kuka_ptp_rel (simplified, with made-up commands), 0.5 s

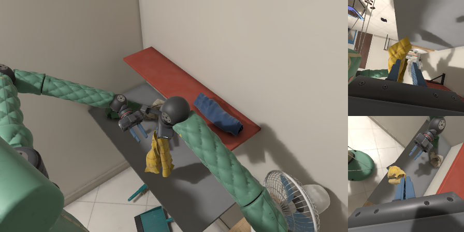R joints 74 11 -65 117 -99 89 -44, 537 239 398, -4 46 -88, 58 73 36, 2. L joints 84 89 -112 115 155 -52 -103, 541 414 178, 6 -91 -40, 100 6 0, 30. Torso joints 751. Base. Camera 208 -330 1164, 39 57 -72, 82 -57 0

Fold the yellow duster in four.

R: PTP_REL {A1 1.90, A2 -0.36, A3 -1.31, A4 -0.18, A5 1.60, A6 0.68, A7 -16.81}
R: GRIP(0.0)
